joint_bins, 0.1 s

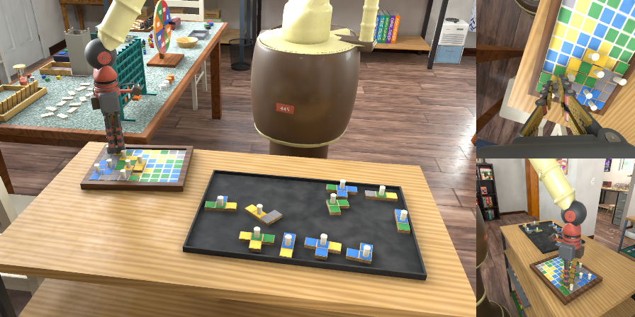R joints 36 48 27 68 0 36 9, 577 -400 52, 0 0 -100, 71 70 0, 11. Torso joints 383. Camera 1436 408 668, -78 -37 -51, -43 90 0

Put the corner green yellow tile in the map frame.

128 129 126 129 128 128 128 45 128
